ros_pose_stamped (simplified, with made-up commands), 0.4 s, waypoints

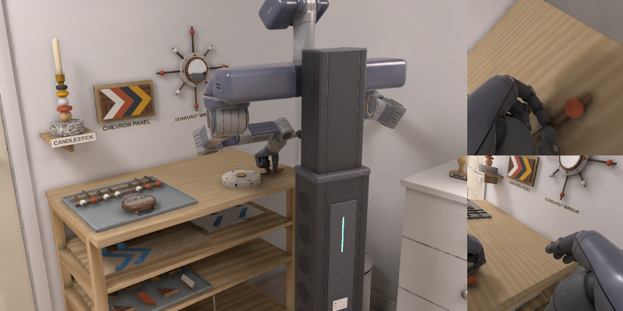R 545 -375 183, -7 59 -80, 64 64 42, 96, tips 15 -12 123, 21 106 124, 4 106 125, -13 107 122, -28 104 102. L 490 -117 4, 0 1 -100, -99 -13 0, 0, tips 21 -38 107, 20 -54 108, 7 -45 63, -10 -43 56, -22 -42 51. Base. Camera -1068 642 580, 90 -35 -27, -37 -93 -3
right_pose: {position: {x: 0.5450, y: -0.3753, z: 0.1826}, orientation: {x: -0.313, y: -0.896, z: -0.282, w: 0.138}}
right_gripper: {position: 0.0960}
right_thumb: {thumb_x: 0.0149, thumb_y: -0.0120, thumb_z: 0.1231}
right_index: {index_x: 0.0211, index_y: 0.1057, index_z: 0.1242}
right_middle: {middle_x: 0.0040, middle_y: 0.1063, middle_z: 0.1253}
right_ring: {ring_x: -0.0125, ring_y: 0.1067, ring_z: 0.1216}
right_little: {little_x: -0.0281, little_y: 0.1044, little_z: 0.1022}
left_pose: {position: {x: 0.4902, y: -0.1168, z: 0.0045}, orientation: {x: -0.753, y: 0.658, z: 0.004, w: 0.002}}
left_gripper: {position: 0.0000}
left_thumb: {thumb_x: 0.0209, thumb_y: -0.0375, thumb_z: 0.1068}
left_index: {index_x: 0.0200, index_y: -0.0542, index_z: 0.1078}
left_middle: {middle_x: 0.0065, middle_y: -0.0448, middle_z: 0.0632}
left_ring: {ring_x: -0.0101, ring_y: -0.0428, ring_z: 0.0560}
left_little: {little_x: -0.0222, little_y: -0.0421, little_z: 0.0509}
base: {forward: 0.0000, left: 0.0000, turn_left: 0.000}

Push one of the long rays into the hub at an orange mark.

right_pose: {position: {x: 0.5449, y: -0.3753, z: 0.1827}, orientation: {x: -0.313, y: -0.896, z: -0.282, w: 0.137}}
left_pose: {position: {x: 0.4869, y: -0.1175, z: 0.0054}, orientation: {x: -0.750, y: 0.661, z: 0.005, w: 0.002}}
left_thumb: {thumb_x: 0.0208, thumb_y: -0.0440, thumb_z: 0.1033}
left_index: {index_x: 0.0207, index_y: -0.0468, index_z: 0.1028}
left_middle: {middle_x: 0.0065, middle_y: -0.0448, middle_z: 0.0631}
left_ring: {ring_x: -0.0102, ring_y: -0.0429, ring_z: 0.0558}
left_little: {little_x: -0.0218, little_y: -0.0422, little_z: 0.0509}
